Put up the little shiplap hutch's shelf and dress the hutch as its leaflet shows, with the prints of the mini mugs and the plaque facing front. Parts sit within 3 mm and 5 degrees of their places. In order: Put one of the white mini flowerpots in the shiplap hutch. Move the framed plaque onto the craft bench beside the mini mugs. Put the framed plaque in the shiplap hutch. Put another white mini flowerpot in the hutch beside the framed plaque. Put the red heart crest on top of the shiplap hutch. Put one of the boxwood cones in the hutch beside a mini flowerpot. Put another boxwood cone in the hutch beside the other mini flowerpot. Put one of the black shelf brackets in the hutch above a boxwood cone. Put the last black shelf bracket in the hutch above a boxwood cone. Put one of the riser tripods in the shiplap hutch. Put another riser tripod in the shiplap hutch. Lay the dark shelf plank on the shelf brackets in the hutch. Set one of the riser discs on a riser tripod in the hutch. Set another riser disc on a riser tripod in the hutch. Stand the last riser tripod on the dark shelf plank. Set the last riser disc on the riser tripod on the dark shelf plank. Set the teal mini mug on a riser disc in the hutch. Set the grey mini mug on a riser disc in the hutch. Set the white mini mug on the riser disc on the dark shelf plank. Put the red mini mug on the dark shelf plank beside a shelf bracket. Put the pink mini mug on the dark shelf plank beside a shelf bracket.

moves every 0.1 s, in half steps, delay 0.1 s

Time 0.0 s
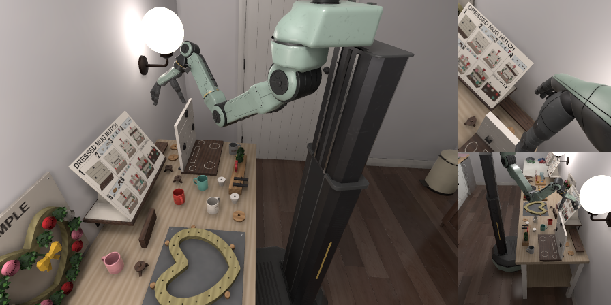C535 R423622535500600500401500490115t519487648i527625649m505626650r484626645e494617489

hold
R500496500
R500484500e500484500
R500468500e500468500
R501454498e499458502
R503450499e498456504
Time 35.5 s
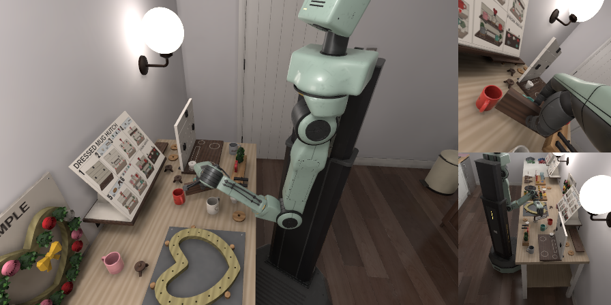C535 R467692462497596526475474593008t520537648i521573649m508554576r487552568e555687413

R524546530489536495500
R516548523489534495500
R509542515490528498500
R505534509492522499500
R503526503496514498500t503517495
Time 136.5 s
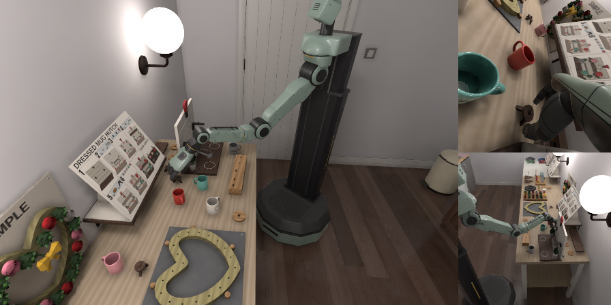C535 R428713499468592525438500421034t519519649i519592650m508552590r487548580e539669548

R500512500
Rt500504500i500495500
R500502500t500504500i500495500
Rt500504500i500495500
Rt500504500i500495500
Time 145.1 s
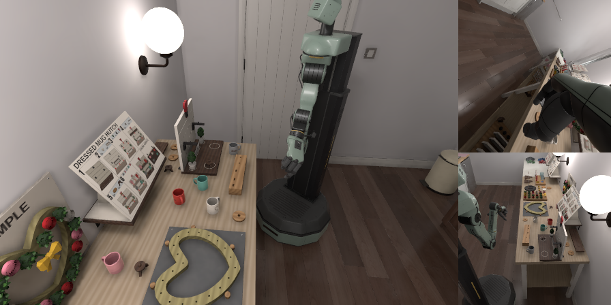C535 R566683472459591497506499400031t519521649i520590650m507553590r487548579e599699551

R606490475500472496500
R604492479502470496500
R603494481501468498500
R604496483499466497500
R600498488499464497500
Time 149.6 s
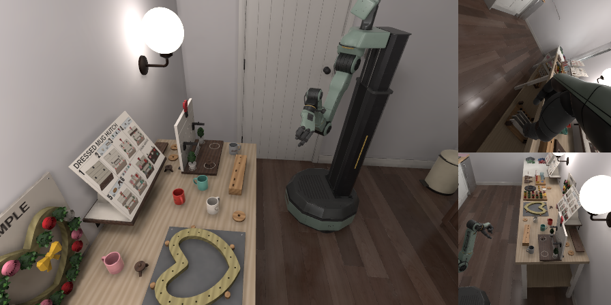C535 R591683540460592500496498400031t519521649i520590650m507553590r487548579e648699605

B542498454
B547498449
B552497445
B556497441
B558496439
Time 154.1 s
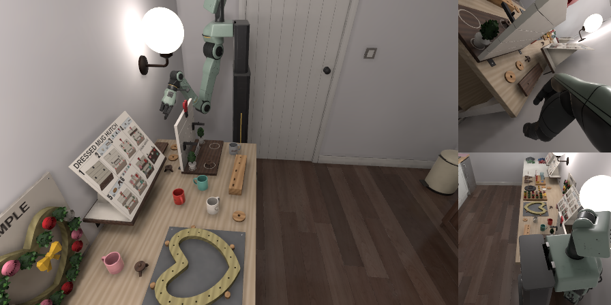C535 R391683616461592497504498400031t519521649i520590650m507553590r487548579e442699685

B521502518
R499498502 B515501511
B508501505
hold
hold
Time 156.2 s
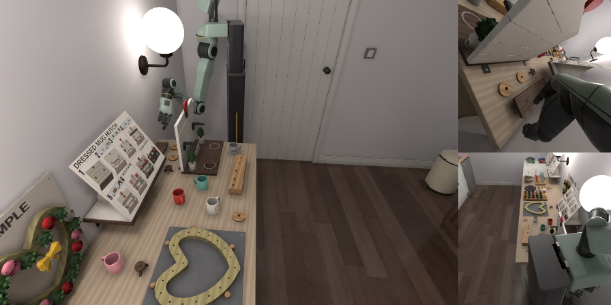C535 R393690590463592487532500405034t519520649i520592650m507553590r487548579e435696673

R523526411497472501500
R523526410497474501500
R525524410498474499500
R525524410498472499500
R528524409497472501500
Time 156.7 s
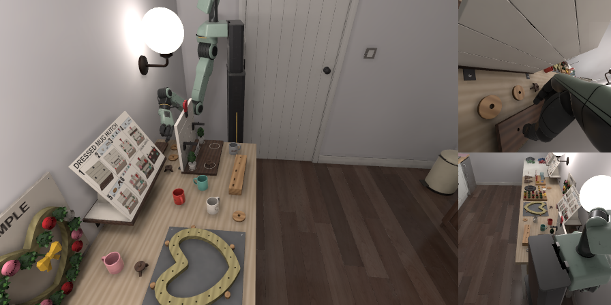C535 R399697567466592480552501415034t519520649i520592650m507553590r487548579e433691663

R527524411497474501500
R526524413497472501500
R524524414497472501500
R522524418497474501500
R519524423498476499500
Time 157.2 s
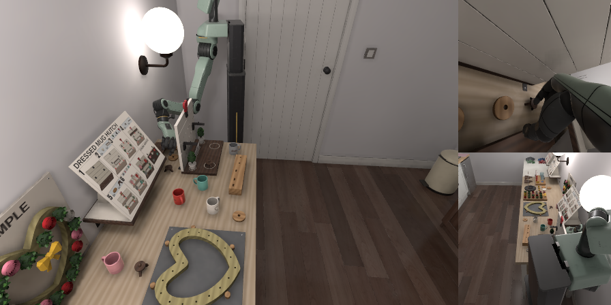C535 R407704539473592471574501433034t519520649i520592650m507553590r487548579e430678644

R516520435496478498500
R512516449496480500500
R508512464498486499500
R504506477498492499500
R502502490
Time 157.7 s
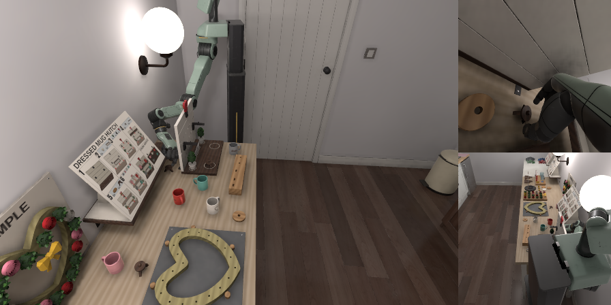C535 R411709525478592467584501446034t519520649i520592650m507553590r487548579e427667635

hold
hold
R500500500
hold
R498508499500498500500
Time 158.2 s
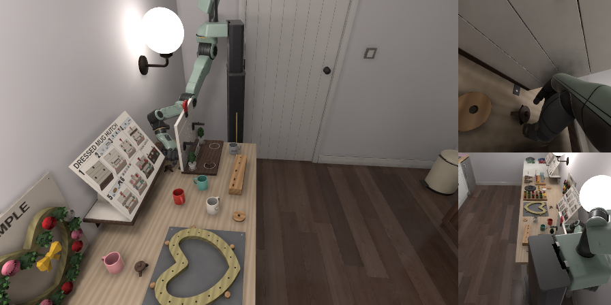C535 R411710523479591465585500448034t519520649i520592650m507553590r487548579e427666634

R497518501
R497522501
R499522502498500499500t501502500i500498500
R500516500t501505500i500495500
R500514500i500495500
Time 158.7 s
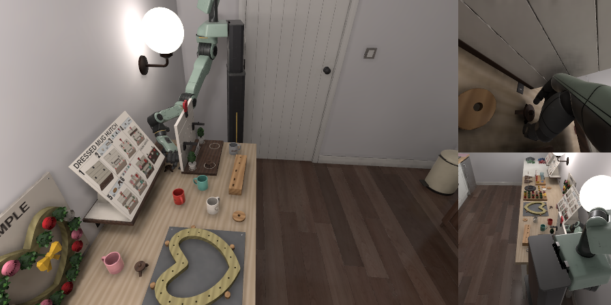C535 R411714523479591465586500448034t519520649i520592650m507553590r487548579e427666634

Rt500505500i500495500
Rt500504500i500494500
Ri500494500
R499500502t500503500i500494500
Rt499504500i500494500
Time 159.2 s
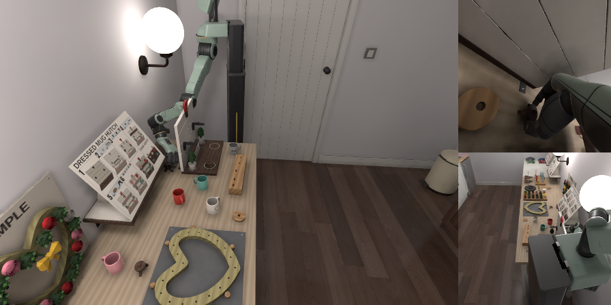C535 R411716523479591465586499449023t520526649i520584650m507553590r487548579e427666634

Rt500499500i500498500
R500500500t500504499i500494498m500500499
Rt501509498i501490497m501500496r500500497
Rt502514497i502487496r500500496
Rm500500496
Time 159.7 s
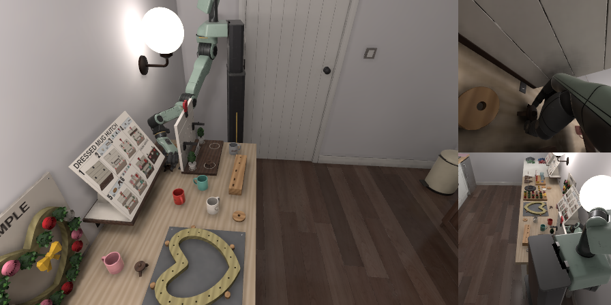C535 R410716523479591465586499449021t519527649i520581650m508553588r487548579e427667634

R500498500i502489498m500500496r500500496
R497488507502500501500t501513498m500500496
R493476515502502501500m500500496r500500497
R485458524504506502500i501488497m500500496r500501497
R477438531507508503500
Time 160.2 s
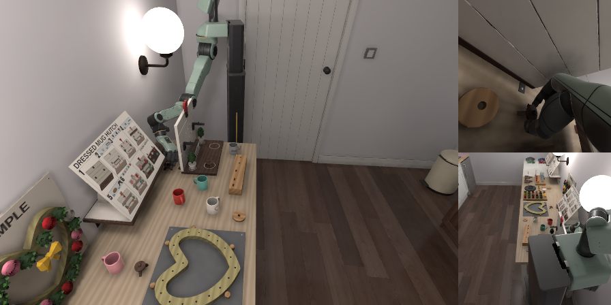C535 R410713525479591465585500448020t520528648i521581650m508553582r487548573e427667635

R471418526511510505500i501487497m500500497r500501497
R468404516514510504500m500500497r500501497
R470396504514508504500
R474394495514508504500m500501498r500501498
R484392486513510506500
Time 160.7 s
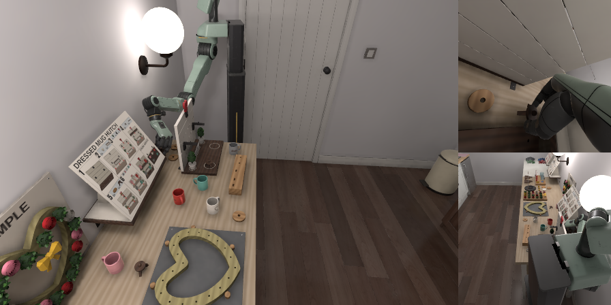C535 R401688531472593477580509441020t520528649i520581650m508553577r487550568e422658630

R493392481514512508500i502488497r499502499
R504394476511514514500
R518396471510516518500
R536400470509518519500
R548404471504518521500
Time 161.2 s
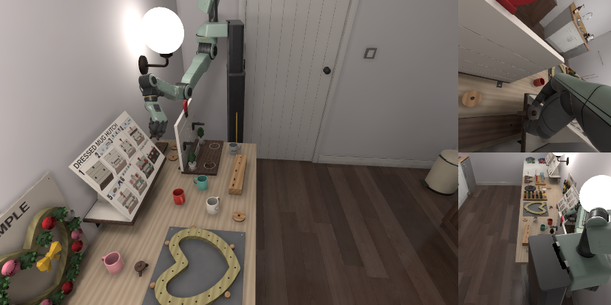C535 R401658525459591492570525433021t520528649i520581650m508554576r486552567e427636616

R561414477500516524500
R572420487496516523500
R584430499494514519500
R591442508493514516500
R596460521490514513500
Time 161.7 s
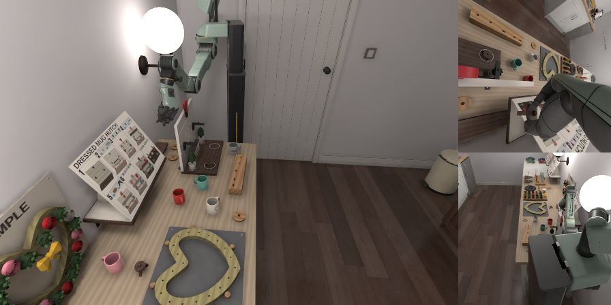C535 R418637521443582497554535423021t520528649i520581650m508554576r486552567e441629610

R600478532487512509500
R596506539488510503500
R589530547490508498500
R576552550492506494500
R565568549493504492500
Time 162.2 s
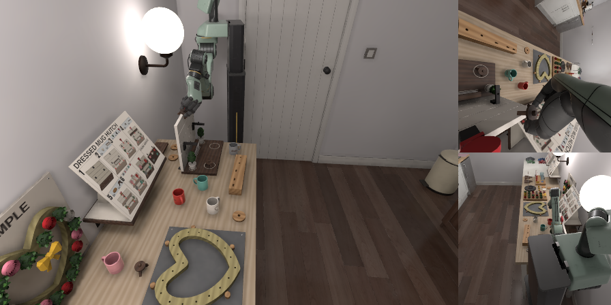C535 R446635532439579494543526414021t520528649i520581650m508554576r486552567e463647616

R554580551493502490500
R546586554495502491500
R539588555496502489500
R534588555496502489500
R529588557496502489500
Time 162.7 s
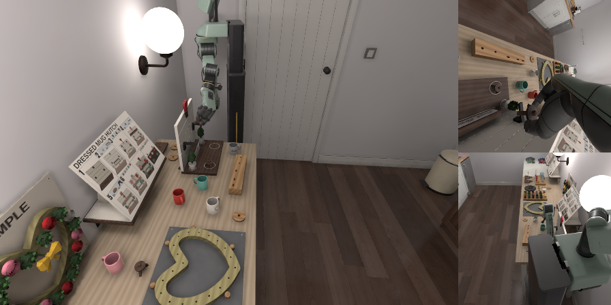C535 R460658546446584489543516411021t520528649i520581650m508554576r486552567e468671633

R526588560498502490500
R524588559498504490500
R522586558498504490500
R521588560498504490500
R522588558496504489500
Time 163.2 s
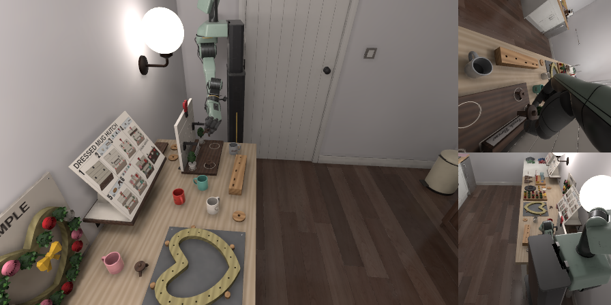C535 R467680561453587487542509410021t520528649i520581650m508554576r486552567e467687651

R520586557496504489500
R517582554497504492500
R516570542498502495500
R510554531498502495500
R505538518
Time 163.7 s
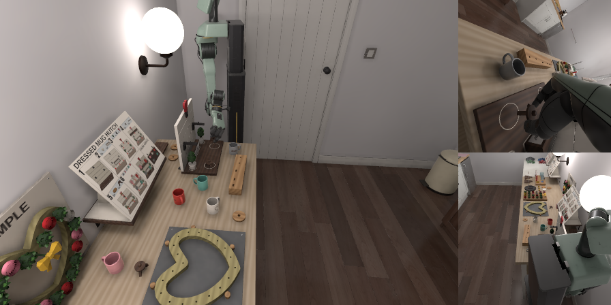C535 R473703575460590486539503408021t520528649i520581650m508554576r486552567e465699677

R502526510499500497500
R500514504
hold
hold
hold
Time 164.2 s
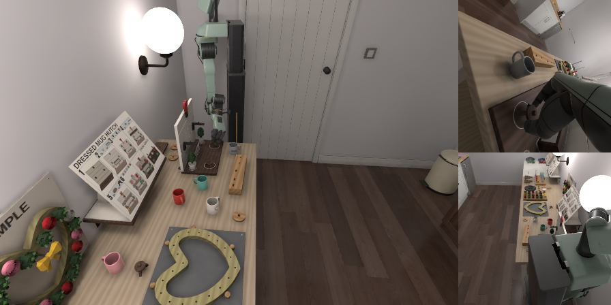C535 R474709578462591485539501408021t520528649i520581650m508554576r486552567e463701683

R500506500
R500512500498498499500
R500510500
R500508500
hold
hold
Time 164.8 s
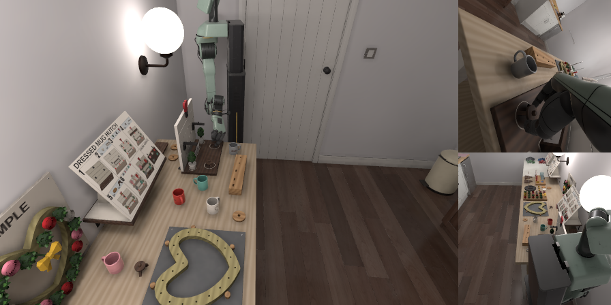C535 R474711578462591484539500408021t520528649i520581650m508554576r486552567e463702685

hold
Rt501507499i501494499
Rt501500500i500499500
Rt500499500i500501500
hold
Rt500499500i500501500
Rt500499500i500501500
Rt500495500i499505500m500500501r500500501
Ri499506500m500499506r500498505
Rt500497500m500498509r500499506
Rt500501500m500498509r501499506
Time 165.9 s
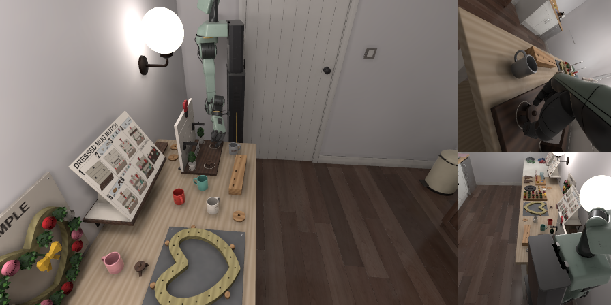C535 R474712578462591484539500408030t520522649i519588650m508553581r486550571e463702685

R500494500t499500500i500502500m500500507r501499506
R500486500t500499500i500502500m500500505r501499505
R500478500r500498505
R500470500
R500474500
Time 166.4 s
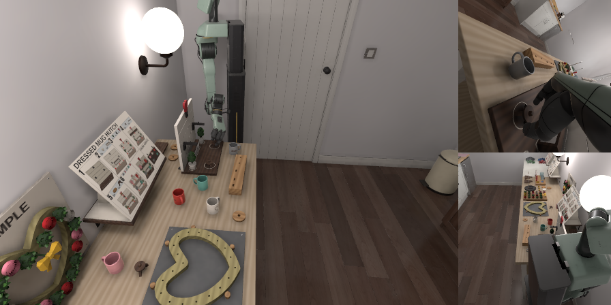C535 R474708578462591484539500408031t520521649i519591650m508552589r487549579e463701683

hold
hold
hold
R498482499497504501500t500497500i500503500
R496462500494508499500t500494500i500506500
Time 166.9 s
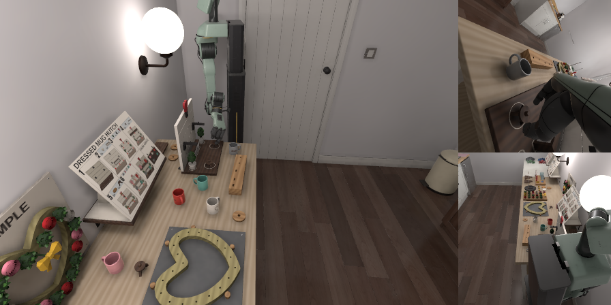C535 R473704578462591484538500408032t520521649i519591650m508552589r487548579e464701681

R492436499488510497500t500491500i500509500
R488416497485514495500t500489500i500511500
R485404495481516494500t500489500i500511500
R484398493480518495500t500488500i500511500
R479396493480518495500i500508500
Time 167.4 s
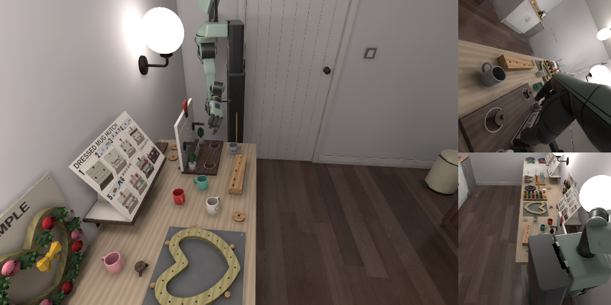C535 R470681576463589474525483405055t520506649i519607650m508552589r487548579e466698673

R477396492480518495500
R474398490481518494500
R473398488479518493500
R469400486479518493500
R463402485479518493500
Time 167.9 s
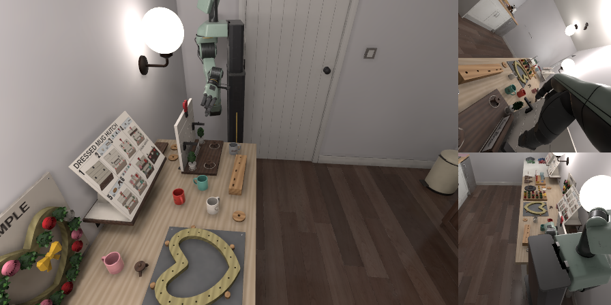C535 R463654573464586464509465407062t519501649i519611650m508552589r487548579e468692660

R454406486479520493500
R446414484479522493500
R435428484479524493500
R424442483479526493500
R416464482482528492500
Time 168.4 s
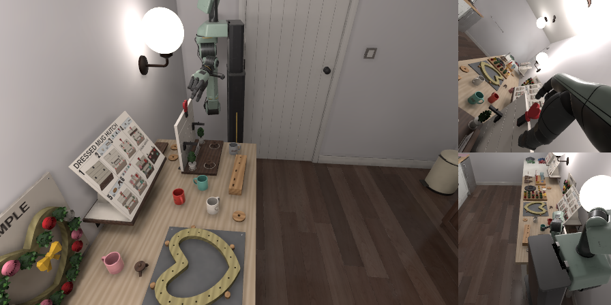C535 R446629568462581455484446418062t519501649i519611650m508552589r487548579e465681643

R413484483483528490500
R413506483484526486500
R416528482485524484500
R422548484487524481500
R430562486488522477500
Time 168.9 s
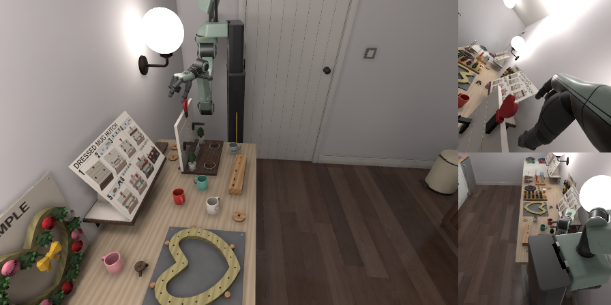C535 R422633563463580453456440433062t519501649i519611650m508552589r487548579e455684646

R439574485489518475500
R446580489491516472500
R450580490494514471500
R454578490494514469500
R456574491495514467500
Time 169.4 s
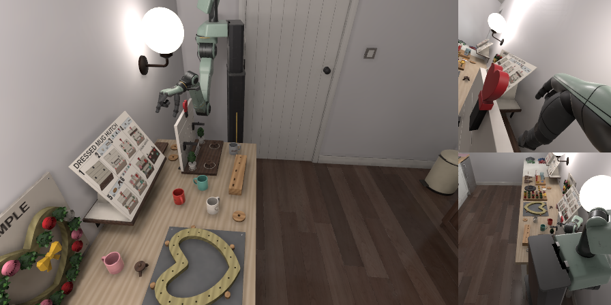C535 R407654559478585452431452446062t519501649i519611650m508552589r487548579e448690657

R458570492497512468500
R458564490499512469500
R460564486499514469500
R463566481498518471500
R465568475499520473500
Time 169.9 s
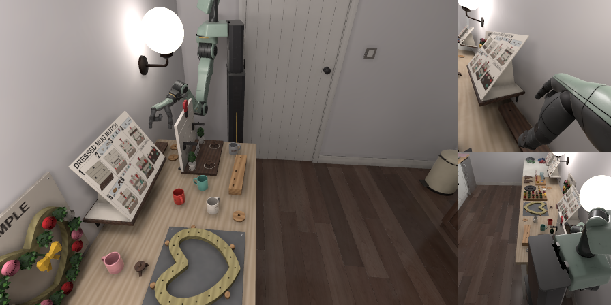C535 R397674556499587451413475458062t519501649i519611650m508552589r487548579e442691660

R469574471498522475500
R472582465500524476500
R473590463500528480500
R474592466500530485500
R476580471500526489500
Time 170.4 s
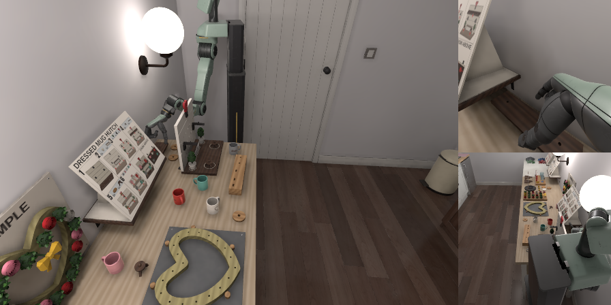C535 R389695547506587451403494478062t519501649i519611650m508552589r487548579e440690658

R478562477501522494500
R484544486500516496500
R490528493501510498500
R495510496500506500500
hold
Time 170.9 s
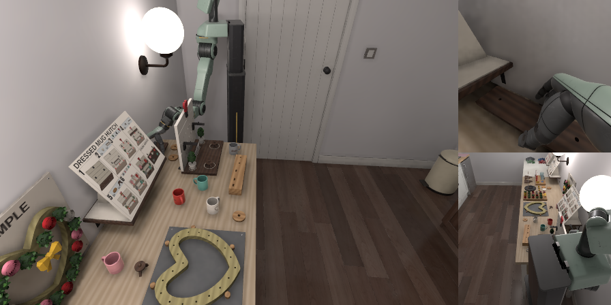C535 R384709543503587450400501495062t519501649i519611650m508552589r487548579e439687654

hold
R500500500
R500502500
R500508500
R500516500
R499520502
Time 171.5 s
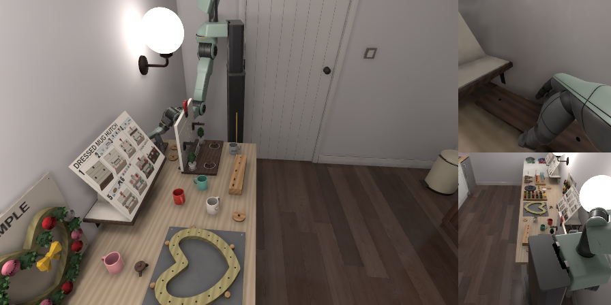C535 R384710542503587450400500495062t519501649i519611650m508552589r487548579e440688654

R499520502t500501500
R500516500499500502500t500504500i500497500
R502512501
R502506501t500504500
Rt500504500i500497500
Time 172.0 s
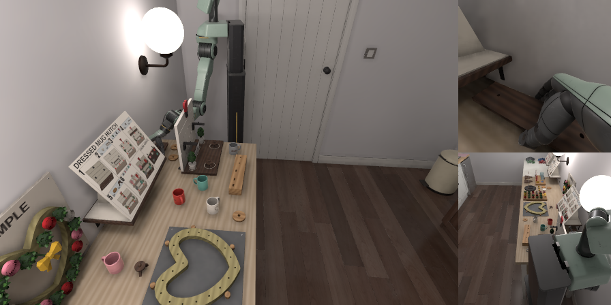C535 R384714543502587450400500495058t520503649i519609650m508552589r487548579e440688656

Rt500504500i500497500
Rt500504500i500497500
Rt500504500i500497500
Rt500499500i500497500
Rt500501500i500501500
Rt500510500i501492500m500500499r500500499
R500500500t501521499i502482500m500500496r500500496
Rt501527498i502474499
R501500503m500500496r500500496
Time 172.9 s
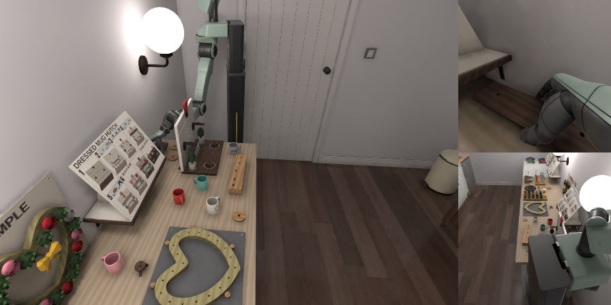C535 R384714543502587450400500495049t520510649i520604650m508552586r487548576e440688656

R502498514t501527497i502473498m500500496r500500497
R505494528m500500496r500500497
R510486546m500500496r500501497
R515476559496498498500m500500496r500501497
R518456561490494498500
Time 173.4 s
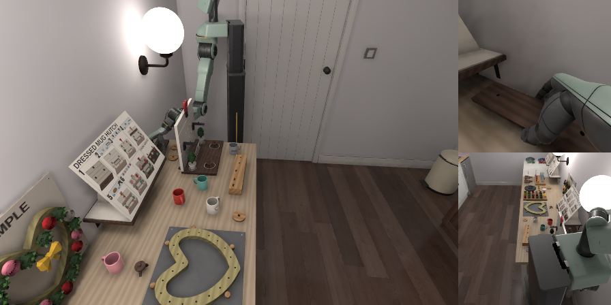C535 R387712552503586449400500494048t519511649i519604650m508552580r487549572e442693664

R519438555486492498500t503526497m500500497r500501497
R520428548485494500500
R519424541487494501500m500501498r500501498
R517420536486496502500r500501498
R517418530487498505500
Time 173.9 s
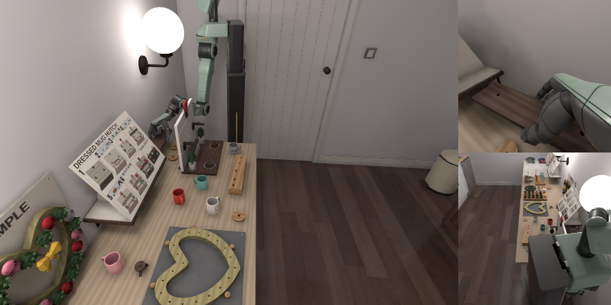C535 R392694564506579439401499489049t519511649i519604650m508553577r487550569e445698673

R519416522488498508500
R522416514488500508500
R526416505490502508500
R527414499491504511500
R529414494491506511500
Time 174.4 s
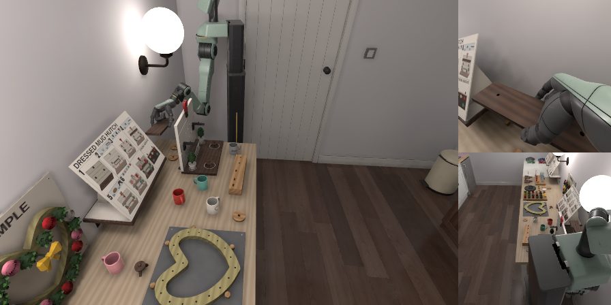C535 R398669568498571430401488491049t519511649i519604650m508553577r487551567e446697671

R531416490491506511500
R530416487491508511500
R531416485491508509500
R531418485493508510500
R532420484495508511500
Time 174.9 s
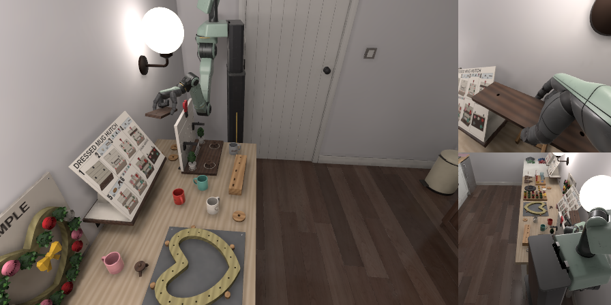C535 R405648565487565425402479499049t519511649i519604650m508553577r487551567e449692660

R533422484495508511500
R538422484496508509500
R544424485498506510500
R550428486500506509500
R561440486501506507500
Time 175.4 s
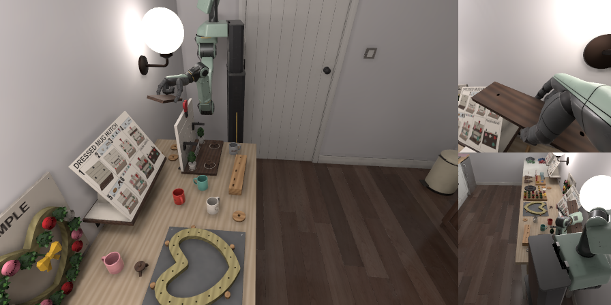C535 R416626560475561425405469507049t519511649i519604650m508553577r487551567e457682644

R571452488503504508500
R581470491506500507500
R586486490506498505500
R585504492509498504500
R582520493512498503500
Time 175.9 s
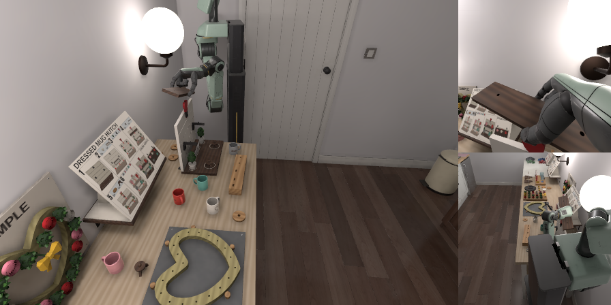C535 R439618557469564429407463507049t519511649i519604650m508553577r487551567e475673636

R576536493513498501500t504526497m500501499r500501500
R569548494513498501500
R561558497513498501500
R552566497513498499500
R537574497512498497500
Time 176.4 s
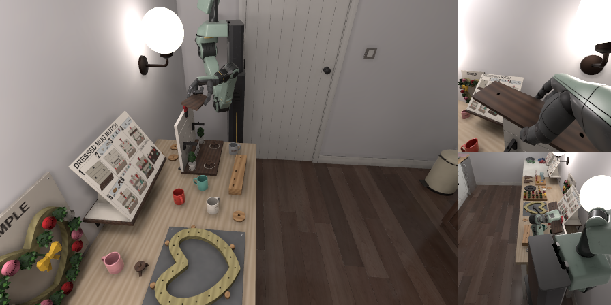C535 R458633556469571437408461501049t521511649i519604650m508554576r486552567e484676642

R525580498512498497500
R512582499514500498500
R500582500514500498500
R489582500512500497500
R483578499512500497500t501526497
